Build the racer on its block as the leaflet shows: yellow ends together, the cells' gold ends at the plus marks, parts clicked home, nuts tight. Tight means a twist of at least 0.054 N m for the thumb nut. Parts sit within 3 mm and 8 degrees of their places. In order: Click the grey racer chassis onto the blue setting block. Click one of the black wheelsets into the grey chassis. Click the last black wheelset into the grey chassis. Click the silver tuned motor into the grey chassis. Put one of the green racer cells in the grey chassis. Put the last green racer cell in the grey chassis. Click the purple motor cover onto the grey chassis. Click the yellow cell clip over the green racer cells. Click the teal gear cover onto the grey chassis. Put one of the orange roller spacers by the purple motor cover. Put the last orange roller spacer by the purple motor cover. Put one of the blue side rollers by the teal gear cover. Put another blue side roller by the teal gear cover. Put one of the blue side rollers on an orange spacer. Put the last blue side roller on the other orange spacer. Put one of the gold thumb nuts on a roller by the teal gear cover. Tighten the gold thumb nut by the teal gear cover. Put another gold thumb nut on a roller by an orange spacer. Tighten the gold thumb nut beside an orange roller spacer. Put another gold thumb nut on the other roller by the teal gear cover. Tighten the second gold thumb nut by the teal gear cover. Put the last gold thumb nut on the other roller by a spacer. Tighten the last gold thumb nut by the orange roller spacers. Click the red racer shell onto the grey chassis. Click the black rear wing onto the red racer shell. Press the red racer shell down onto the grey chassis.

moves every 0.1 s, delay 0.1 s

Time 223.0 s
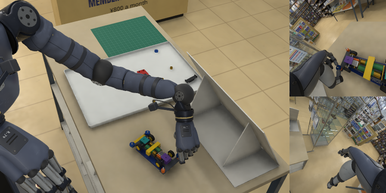C545 R453633337500600500590500457096t515488623i521606624m504606625r487607622l472604602e377615294 L531740425500600500489500599010t518471606i518437608m507455565r490458557l478459552e462696485

Lm500501505r500501504l501502503
Li499499500m500501507l501502503
Lm500500506l500501502
Lr500500502l500500502
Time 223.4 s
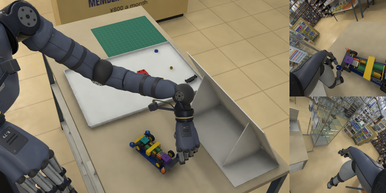C545 R453633337500600500590500457096t515488623i521606624m504606625r487607622l472604602e377615294 L531740425500600500489500599011t518472606i518434608m507457571r490459561l479461555e462696485

Ll500500502
Lm500500501r500500502
L500498501r500500502l500500502
L500490502r500500502
